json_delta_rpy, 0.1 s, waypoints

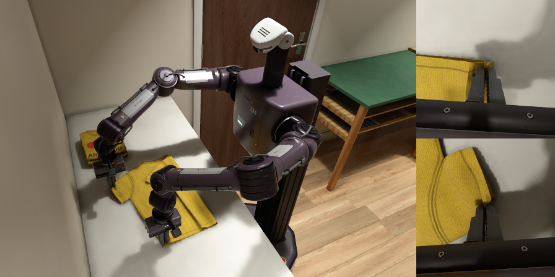R 651 -140 837, 6 1 -100, 100 8 6, 2. L 539 171 820, 5 0 -100, 100 7 5, 4. Base. Camera 680 766 1753, -35 -70 -62, -91 42 3

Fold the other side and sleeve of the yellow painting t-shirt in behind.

{"right": {"position": {"x": -15.9, "y": -1.2, "z": 31.3}, "rotation": {"roll": 0.3, "pitch": -2.1, "yaw": 0.0}, "grip": 0.00}, "left": {"position": {"x": -4.3, "y": -0.2, "z": 10.4}, "rotation": {"roll": 0.1, "pitch": -4.6, "yaw": 0.0}, "grip": 0.01}, "base": {"forward": -0.6, "left": 0.0, "turn_left": 0.0}}
